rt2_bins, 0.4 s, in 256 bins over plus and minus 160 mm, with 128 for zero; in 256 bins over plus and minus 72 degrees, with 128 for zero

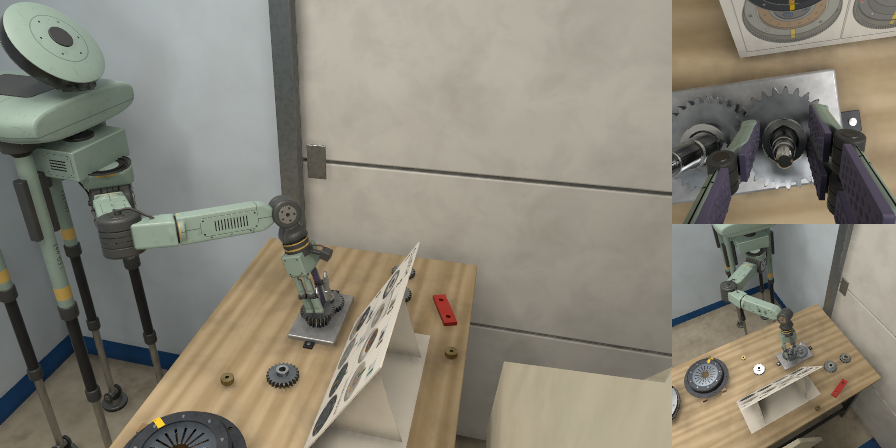R 852 -49 82, 32 -2 -95, -6 -100 0, 37. Base. Camera 1316 -1100 925, -32 82 -48, 93 36 -2

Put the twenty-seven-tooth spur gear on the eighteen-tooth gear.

0 128 128 131 128 128 128 158 128 128 128
